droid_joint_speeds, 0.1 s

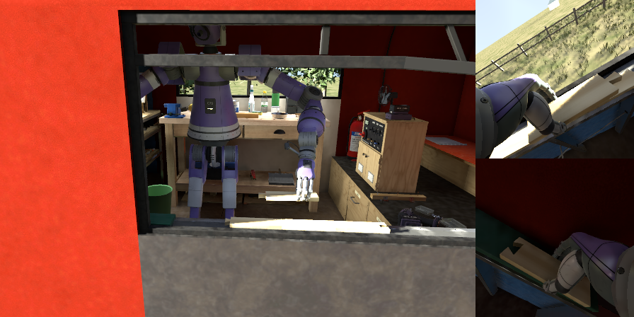R joints 42 53 -65 44 124 -21 -46, 443 -472 755, -2 10 -99, 100 0 -2, 50, tips 16 13 124, 21 78 125, 4 78 125, -13 78 121. L joints 18 67 -38 88 58 -25 21, 409 397 835, 0 -12 -99, -100 1 0, 50, tips 16 -13 124, 21 -78 125, 5 -78 125, -13 -78 122. Torso joints 532. Base. Camera 1521 228 1293, -96 -6 -28, -7 100 1

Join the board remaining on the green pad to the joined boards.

[0.28, 0.17, -0.59, 0.48, -0.48, 0.32, 0.87, 0.63, 0.000, 0.000, 0.000, 0.000, 0.000, 0.000, 0.000, 0.000, 0.000, 0.000, 0.000, 0.000, 0.02, -0.01, -0.01, -0.01, 0.01, -0.01, -0.01, 0.64, 0.000, 0.000, 0.000, 0.000, 0.000, 0.000, 0.000, 0.000, 0.000, 0.000, 0.000, 0.000, 0.000, 0.000, 0.000, 0.00]
